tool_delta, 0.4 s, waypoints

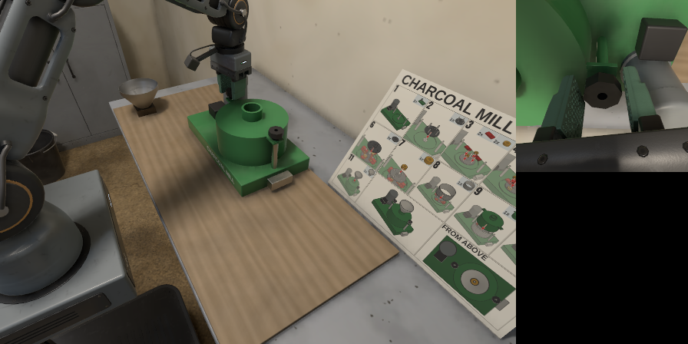R -65 358 709, 0 100 0, -71 0 71, 40. Base. Camera 521, 0 67 74, 100 -1 0

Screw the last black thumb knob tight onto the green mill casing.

R500500499500501393500 B500500500
